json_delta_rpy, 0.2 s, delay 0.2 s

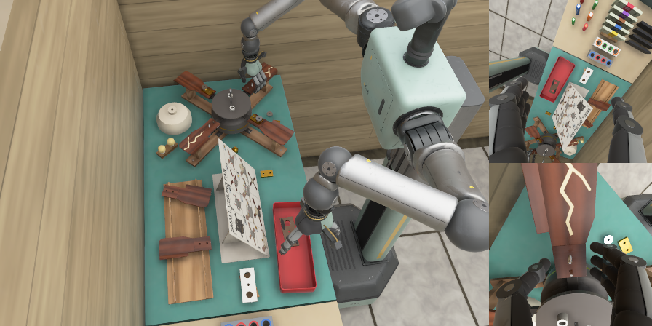R 429 -540 135, -3 1 -100, -71 71 2, 64, tips 0 -41 145, 23 39 147, 0 40 147, -23 39 146. L 407 380 499, 0 0 -100, 94 35 0, 126, tips 0 76 145, 23 -74 147, 0 -74 147, -23 -74 147. Base. Camera 632 833 1565, -7 -55 -83, -99 13 0

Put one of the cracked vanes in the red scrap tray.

{"right": {"position": {"x": -0.4, "y": -0.2, "z": -0.5}, "rotation": {"roll": -0.2, "pitch": -0.4, "yaw": 0.0}}}
